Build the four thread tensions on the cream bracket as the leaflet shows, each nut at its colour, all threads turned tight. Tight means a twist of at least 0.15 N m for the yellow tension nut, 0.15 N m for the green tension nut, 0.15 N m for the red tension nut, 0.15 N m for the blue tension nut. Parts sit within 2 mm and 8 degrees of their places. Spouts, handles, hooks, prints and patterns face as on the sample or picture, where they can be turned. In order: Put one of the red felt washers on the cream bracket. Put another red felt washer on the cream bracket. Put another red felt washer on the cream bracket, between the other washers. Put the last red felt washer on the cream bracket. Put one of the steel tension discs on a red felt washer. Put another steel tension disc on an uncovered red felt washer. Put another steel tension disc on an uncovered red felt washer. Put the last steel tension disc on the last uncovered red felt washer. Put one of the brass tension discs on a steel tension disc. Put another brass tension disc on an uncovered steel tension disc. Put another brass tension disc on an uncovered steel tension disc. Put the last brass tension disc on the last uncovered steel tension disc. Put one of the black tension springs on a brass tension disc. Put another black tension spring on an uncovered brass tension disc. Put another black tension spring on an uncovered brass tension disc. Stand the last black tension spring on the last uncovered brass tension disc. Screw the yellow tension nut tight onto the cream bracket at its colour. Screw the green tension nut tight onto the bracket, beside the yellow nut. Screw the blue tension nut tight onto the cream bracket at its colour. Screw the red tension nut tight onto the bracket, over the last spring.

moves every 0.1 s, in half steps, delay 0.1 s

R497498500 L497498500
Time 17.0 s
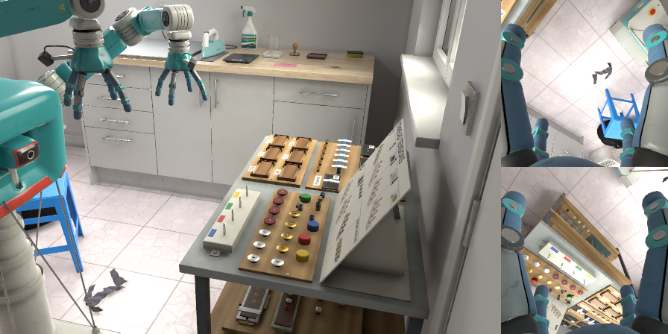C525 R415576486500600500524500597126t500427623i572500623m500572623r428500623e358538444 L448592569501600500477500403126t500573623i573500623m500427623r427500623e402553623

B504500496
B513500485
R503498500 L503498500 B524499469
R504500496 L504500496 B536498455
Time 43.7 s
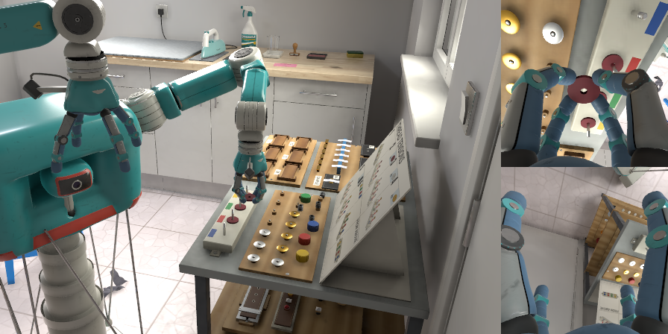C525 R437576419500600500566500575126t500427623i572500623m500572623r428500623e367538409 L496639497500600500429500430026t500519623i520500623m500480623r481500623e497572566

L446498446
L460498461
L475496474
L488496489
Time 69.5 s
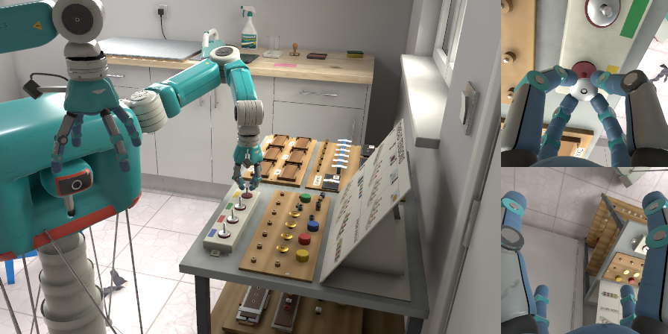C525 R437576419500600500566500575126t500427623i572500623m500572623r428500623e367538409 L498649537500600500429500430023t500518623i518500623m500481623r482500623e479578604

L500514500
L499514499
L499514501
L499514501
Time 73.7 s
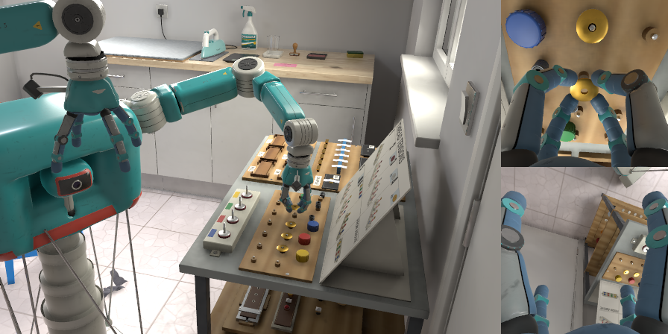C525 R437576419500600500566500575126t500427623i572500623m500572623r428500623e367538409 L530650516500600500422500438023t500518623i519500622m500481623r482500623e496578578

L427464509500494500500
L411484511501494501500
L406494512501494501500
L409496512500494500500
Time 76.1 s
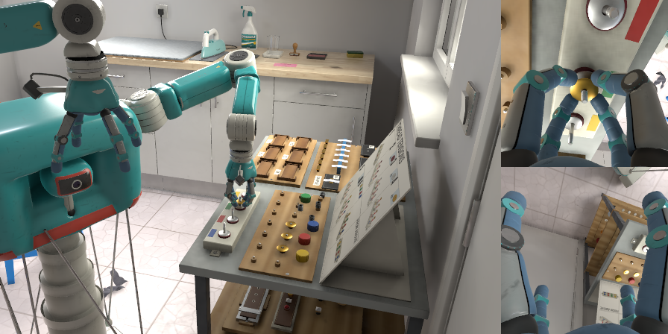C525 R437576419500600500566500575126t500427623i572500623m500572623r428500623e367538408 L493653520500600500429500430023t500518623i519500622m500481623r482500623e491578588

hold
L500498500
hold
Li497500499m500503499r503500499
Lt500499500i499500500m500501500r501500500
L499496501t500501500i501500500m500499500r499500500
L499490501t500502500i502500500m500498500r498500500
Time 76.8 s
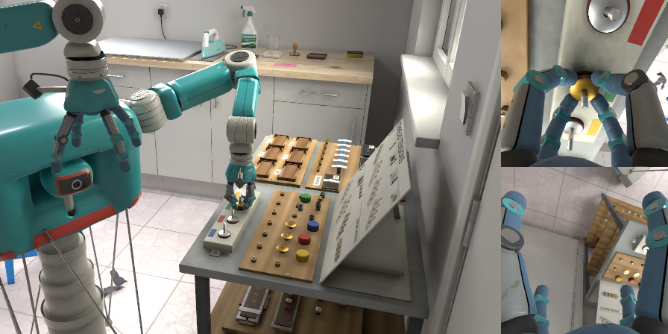C525 R437576419500600500566500575126t500427623i572500623m500572623r428500623e367538408 L493654520500600500429500430024t500519623i519500623m500481623r481500623e491578588

L499482501t500504500i504500500m500496500r496500500
L500468500t500505500i505500500m500495500r495500500
L504456496500502500500t500505500r495500500e493484502
L520450478i503500500m500497500e503482481
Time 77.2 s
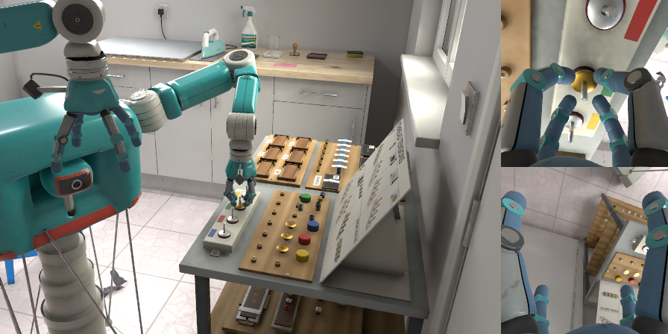C525 R437576419500600500566500575126t500427623i572500623m500572623r428500623e367538408 L494649520500600500429500430032t500523623i523500623m500477623r477500623e490576589

L539454460500502500500m500498500e515486462
L555478442i501500500
L565504435
L567514432500502500500
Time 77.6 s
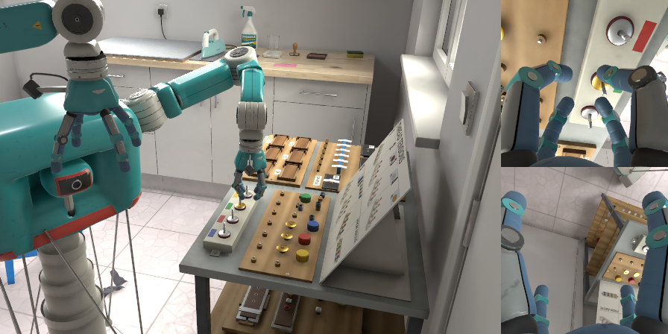C525 R437576419500600500566500575126t500427623i572500623m500572623r428500623e367538409 L503643510500600500428500431037t500525623i525500623m500475623r475500623e495575577

L566516430i501500500
L565518432e523510421
L562522437499502499500
L547536451
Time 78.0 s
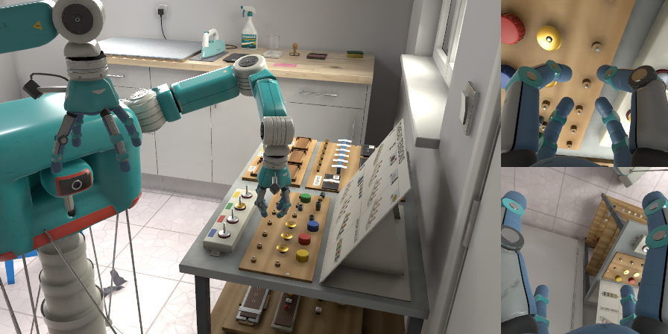C525 R437576419500600500566500575126t500427623i572500623m500572623r428500623e367538409 L518647494499600500427500432037t500525623i526500623m500475623r475500623e500578560

L530550470
L515544487500502497500
L503530497
L499514501
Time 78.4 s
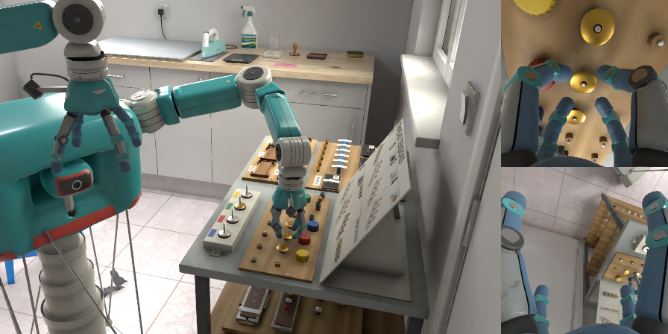C525 R437576419500600500566500575126t500427623i572500623m500572623r428500623e367538409 L524657488500600501426500433037t500525623i526500623m500475623r475500623e502583554

hold
hold
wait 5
Lt500495500i496500500m500505500r504500500
L497496503
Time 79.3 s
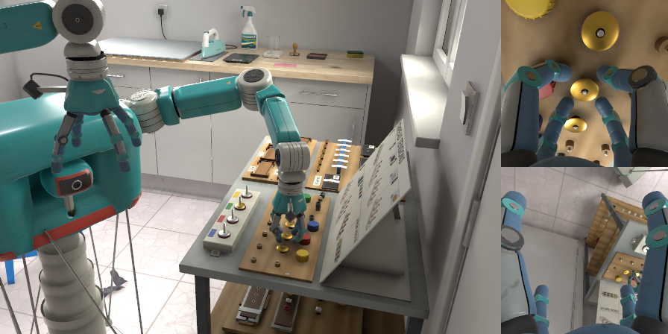C525 R437576419500600500566500575126t500427623i572500623m500572623r428500623e367538409 L524658488500600500426500433037t500525623i526500623m500475623r475500623e502583554

Lt500495500i496500500r504500500
Lt500495500i496500500m500505500r505500500
Li496500500m500504500r505500500
L500496500i496500500
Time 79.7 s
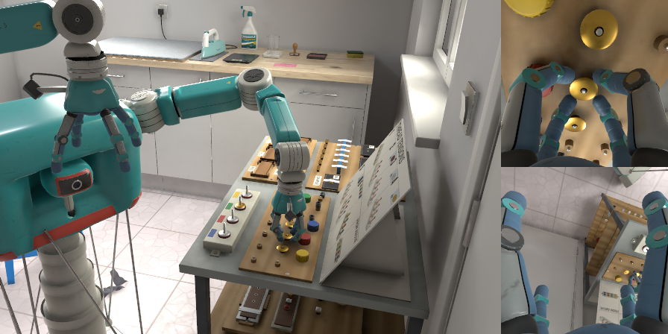C525 R437576419500600500566500575126t500427623i572500623m500572623r428500623e367538409 L524658489500600500426500433025t500519623i521500623m500480623r480500623e502583554

L499488501t500498499i497500499m500504499r503500499
L497478500t500497498i497500498m500505497r503500498
L497466500
L494456500m500504498
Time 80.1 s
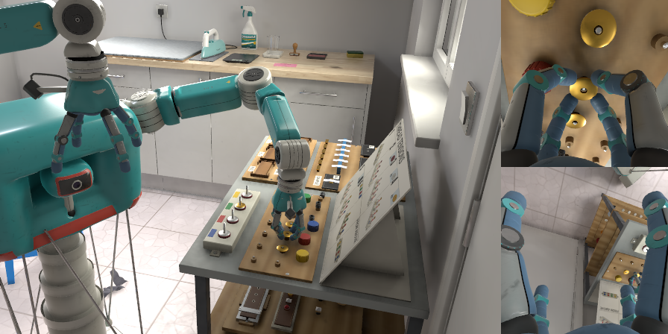C525 R437576419500600500566500575126t500427623i572500623m500572623r428500623e367538409 L524655488500600500426500433023t500518623i519500622m500481623r482500623e502582554

L472448499500498500500
L446446497
L422462497
L409484496500498500500
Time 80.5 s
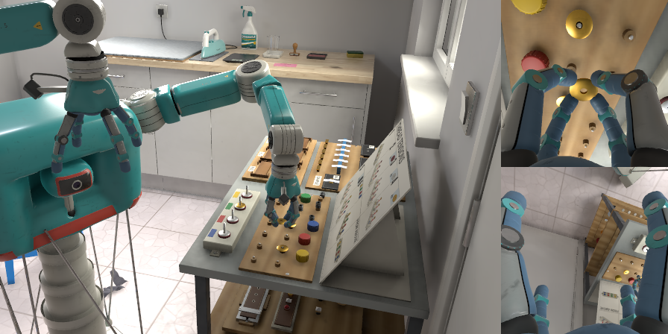C525 R437576419500600500566500575126t500427623i572500623m500572623r428500623e367538409 L516645488500600500427500432023t500518623i519500622m500481623r482500622e500577557

L403496493e494482497
L405498492501498501500e495482490
L413496494501498501500e496486486
L425496497499498501500e498492487
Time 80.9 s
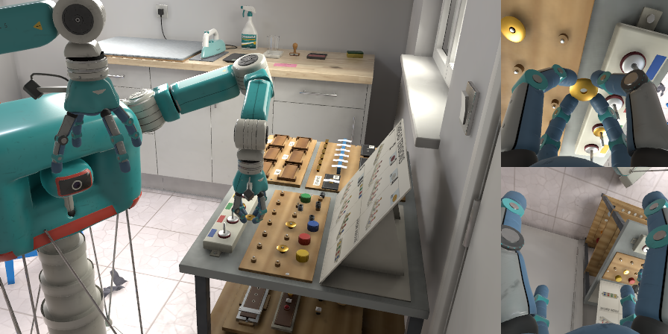C525 R437576419500600500566500575126t500427623i572500623m500572623r428500623e367538409 L495644486500600501427501431023t500518623i519500622m500481623r482500622e499573555

L445498498499498501500e498492490
L466498499500498500500
L483498498
hold
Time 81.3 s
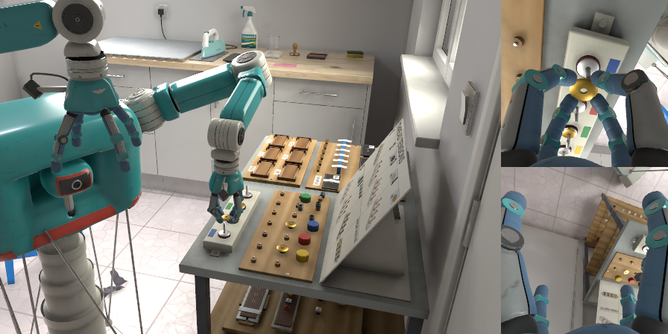C525 R437576419500600500566500575126t500427623i572500623m500572623r428500623e367538409 L485644486500600500428500430023t500518623i519500622m500481623r482500622e499572553

L499496501
hold
L499498501
L499506501
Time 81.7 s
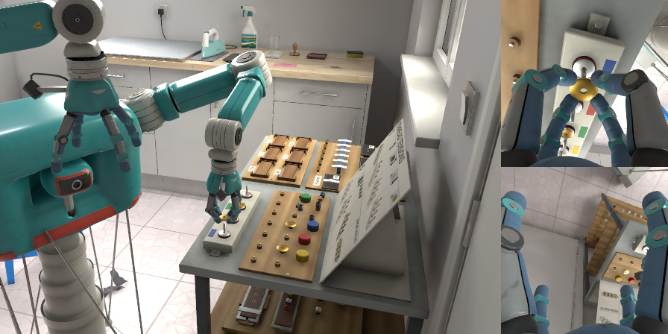C525 R437576419500600500566500575126t500427623i572500623m500572623r428500623e367538409 L484644486500600500428500430023t500518623i519500622m500481623r482500622e499572554

L499514501
L499516501
L499516501
L499518501
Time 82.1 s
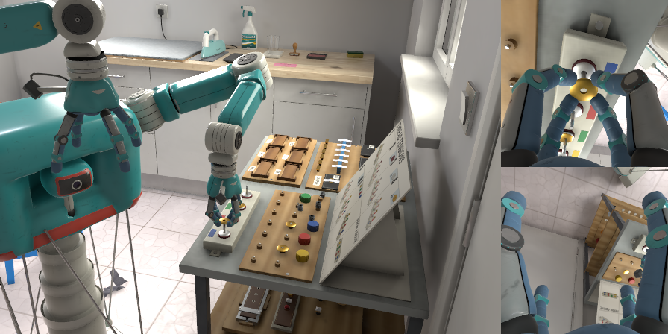C525 R437576419500600500566500575126t500427623i572500623m500572623r428500623e367538409 L484648486500600500428500430023t500518623i519500622m500481623r482500622e499574553

L499520501
L499520501
L499520501
L499512501
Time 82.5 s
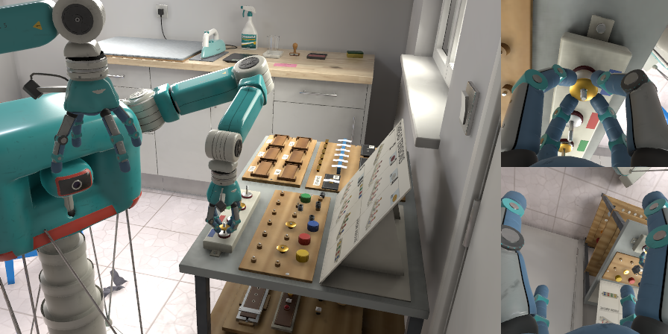C525 R437576419500600500566500575126t500427623i572500623m500572623r428500623e367538409 L484652486500600500428500430023t500518623i519500622m500481623r482500622e500576552

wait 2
Li499500500r501500500
Lt500499500m500501500
L499490501t500501500i501500500m500499500r499500500
L499482501t500502500i502500500m500498500r498500500
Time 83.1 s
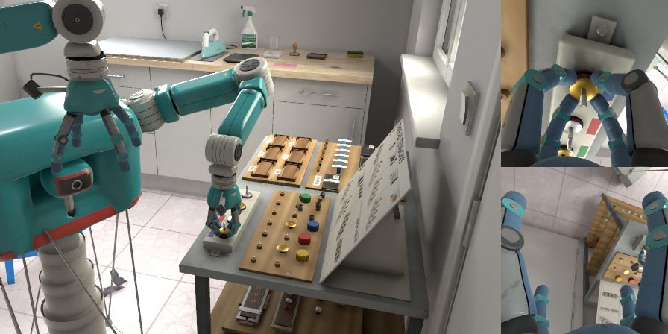C525 R437576419500600500566500575126t500427623i572500623m500572623r428500623e367538409 L484654486500600500428500430024t500518623i520500622m500481623r482500623e500576552

L500468500500502500500t500504500i504500500m500496500r496500500
L510456498500506500500t500505500i505500500m500495500r495500500
L539460490500508500500t500505500i503500500
L570472480500506500500i502500500m500497500r496500500
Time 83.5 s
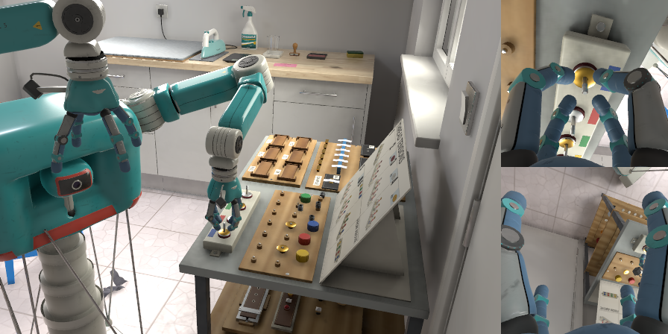C525 R437576419500600500566500575126t500427623i572500623m500572623r428500623e367538409 L486647485500600500426500432032t500523623i523500622m500477623r478500623e499574553

L586490473500506500500t500502500e503508484
L593506471500508500500i501500500m500499500e506516473
L595514470500508500500e507522466
L592518473499506499500i501500500
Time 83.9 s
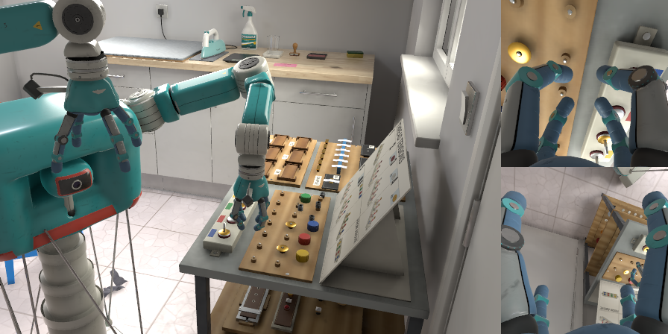C525 R437576419500600500566500575126t500427623i572500623m500572623r428500623e367538409 L506646479499600501423500436037t500525623i525500622m500475623r475500623e500577548

L573534479499506499500i501500500
L547548486499508499500i501500500
L524546495499508499500
L507534498499506499500
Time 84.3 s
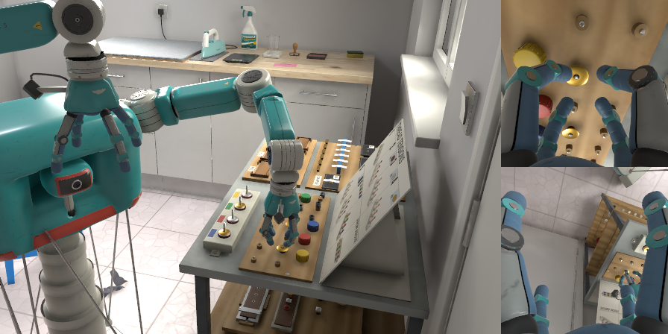C525 R437576419500600500566500575126t500427623i572500623m500572623r428500623e367538409 L520654475499600500420500440037t500525623i526500622m500475623r475500623e502584542

L499516501
L499502501
hold
hold
Lt500496500i493500500m500505500r504500500
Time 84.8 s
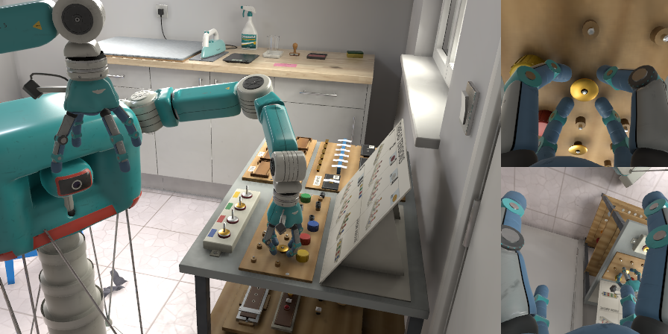C525 R437576419500600500566500575126t500427623i572500623m500572623r428500623e367538409 L520658475500600500419500442037t500525623i526500622m500475623r475500623e502585542

L499496501500502500500i491500500
Lt500496500i497500500
Lt500496500i496500500m500505500r504500500
Lt500496500m500504500r504500500
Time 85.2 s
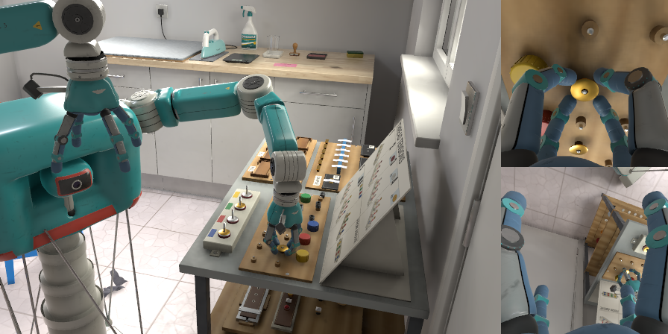C525 R437576419500600500566500575126t500427623i572500623m500572623r428500623e367538409 L520658475500600500418500443028t500521623i520500623m500480623r479500623e502585542

L499496501
L499488501i498500499m500503498r502500499
L499478501t500498498i496500498m500505497r503500498
L499464501500496500500
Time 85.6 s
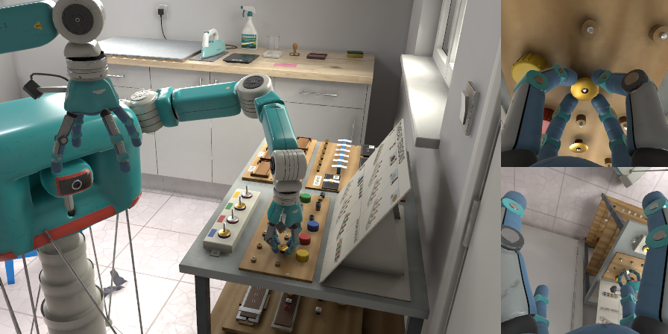C525 R437576419500600500566500575126t500427623i572500623m500572623r428500623e367538409 L520656475500600500418500443024t500519623i519500623m500481623r480500623e502585542

L493454505500494500500i497500499m500504499
L474446520500494500500m500503499
L454446539501492499500
L438464557501492499500e490464561
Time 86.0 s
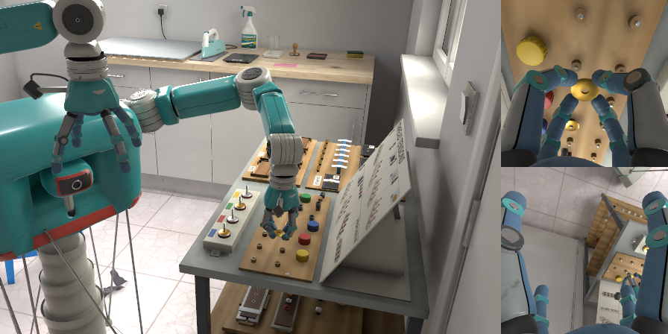C525 R437576419500600500566500575126t500427623i572500623m500572623r428500623e367538409 L515646479500600500421500438024t500519622i518500622m500482623r481500622e501579549

L428486564501494501500e489474566
L424496566500492503500e488482567
L424498566500492500500
L431496561500494500500
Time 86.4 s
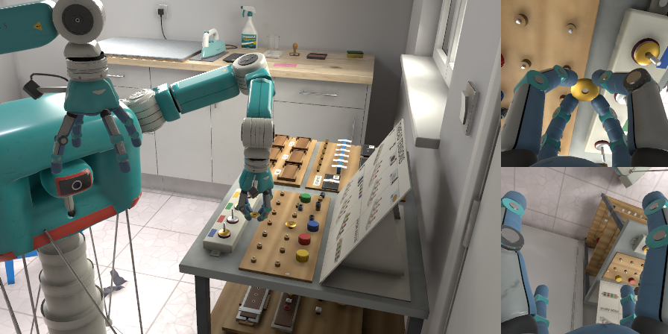C525 R437576419500600500566500575126t500427623i572500623m500572623r428500623e367538409 L499644493500600500425500434024t500519622i518500622m500482623r481500622e498574563

L439496553501494501500
L455496538501492501500
L472498525500492500500
L485498513
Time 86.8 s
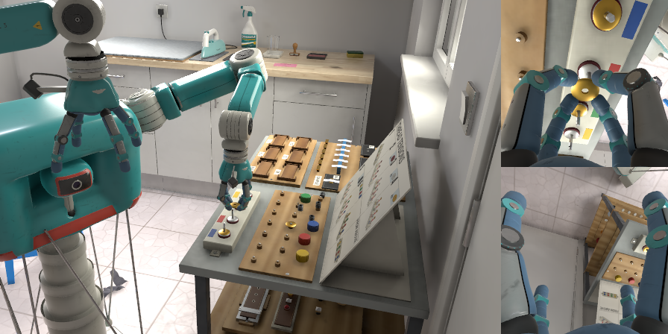C525 R437576419500600500566500575126t500427623i572500623m500572623r428500623e367538409 L489644502500600500428500430024t500519622i518500622m500482623r481500622e496573572

hold
hold
hold
hold
L499506501
